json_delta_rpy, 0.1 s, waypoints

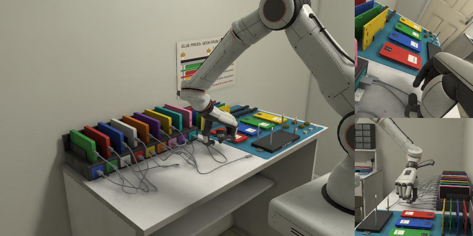R 642 -33 26, 10 -3 -99, -8 -100 2, 7, tips 24 46 154, 25 87 157, 9 62 106, -14 57 94, -30 55 85. Base. Camera -288 748 572, 79 -51 -34, -55 -84 -2

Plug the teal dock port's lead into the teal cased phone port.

{"arm": {"position": {"x": -6.8, "y": 2.0, "z": -29.8}, "rotation": {"roll": -0.1, "pitch": 0.1, "yaw": -2.7}, "grip": 0.06, "thumb": {"thumb_x": -0.9, "thumb_y": -0.1, "thumb_z": -1.0}, "index": {"index_x": -0.2, "index_y": -0.5, "index_z": -0.1}, "middle": {"middle_x": -0.1, "middle_y": 0.2, "middle_z": 0.3}, "ring": {"ring_x": -0.1, "ring_y": 0.1, "ring_z": 0.2}, "little": {"little_x": 0.4, "little_y": -0.1, "little_z": -0.2}}, "base": {"forward": 0.0, "left": 0.1, "turn_left": 0.0}}
